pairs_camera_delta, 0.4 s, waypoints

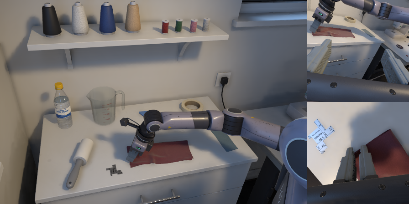R -87 212 1017, -41 71 57, 20 -55 81, 13. L 20 305 648, 31 -46 83, 95 10 -29, 94. Camera 772, 5 -83 -56

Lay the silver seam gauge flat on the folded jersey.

R: position x=+6 y=+18 z=-35 rotation rx=+0.0 ry=+0.1 rz=-0.1 grip=+40
